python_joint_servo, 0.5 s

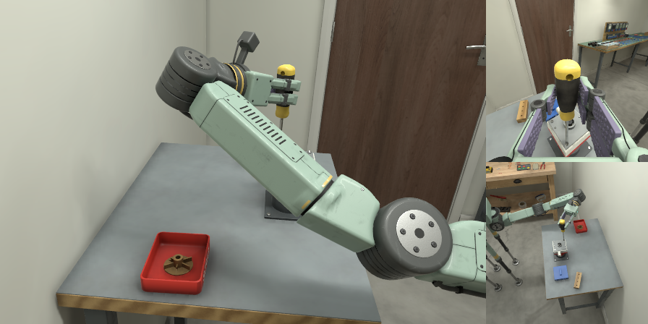R joints 1 96 48 40 38 106 62, 688 -356 281, -70 -67 -23, -69 72 0, 32. Torso joints 493. Base. Camera 834 364 473, -10 -90 -43, -100 9 4
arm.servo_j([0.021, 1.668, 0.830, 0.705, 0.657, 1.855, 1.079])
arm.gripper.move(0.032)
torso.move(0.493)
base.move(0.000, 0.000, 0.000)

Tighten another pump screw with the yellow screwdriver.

arm.servo_j([-0.005, 1.673, 0.822, 0.757, 0.656, 1.805, 1.028])
arm.gripper.move(0.000)
